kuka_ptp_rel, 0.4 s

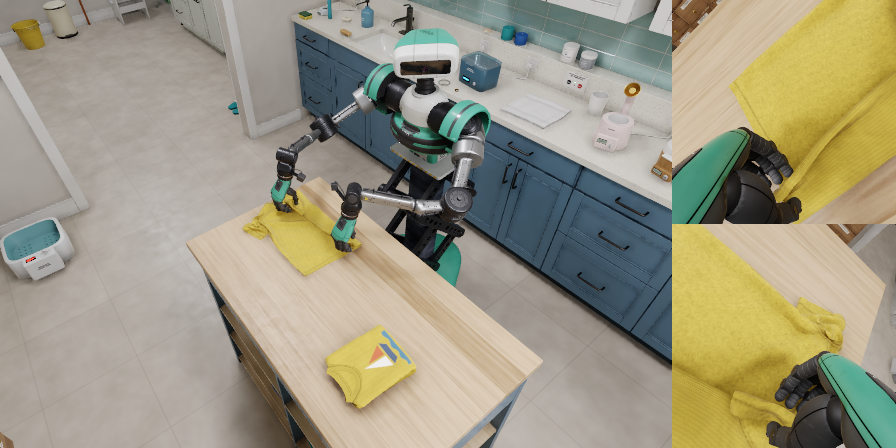R joints 63 23 -46 75 43 -96 34, 578 -144 38, -41 1 -91, 91 -3 -41, 22, tips 15 28 124, 21 65 125, 4 65 125, -13 65 122, -27 68 109. L joints 68 37 -62 91 59 -90 44, 526 142 37, -41 1 -91, -91 3 41, 22, tips 15 -28 124, 21 -65 125, 4 -66 125, -13 -66 122, -28 -67 109. Torso joints 260. Base. Camera 1206 1036 1200, -42 -59 -69, -79 61 -5

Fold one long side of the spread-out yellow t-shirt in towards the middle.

R: PTP_REL {A1 1.92, A2 -1.10, A3 0.14, A4 -2.59, A5 0.12, A6 -0.27, A7 -1.11}
R: GRIP(29.8)
R: SET_thumb({thumb_x 0.0, thumb_y -3.3, thumb_z 0.1})
R: SET_index({index_x -0.1, index_y 3.7, index_z 0.0})
R: SET_middle({middle_x 0.0, middle_y 3.6, middle_z 0.0})
R: SET_ring({ring_x 0.0, ring_y 4.0, ring_z 0.2})
R: SET_little({little_x 0.0, little_y 3.9, little_z 0.0})
L: PTP_REL {A1 1.34, A2 -1.03, A3 0.39, A4 -1.95, A5 0.46, A6 -0.75, A7 -1.07}
L: GRIP(30.1)
L: SET_thumb({thumb_x -0.1, thumb_y 3.8, thumb_z -0.3})
L: SET_index({index_x 0.0, index_y -4.1, index_z 0.0})
L: SET_middle({middle_x 0.1, middle_y -3.9, middle_z -0.5})
L: SET_ring({ring_x 0.0, ring_y -3.8, ring_z -0.1})
L: SET_little({little_x 0.3, little_y -4.2, little_z -0.3})
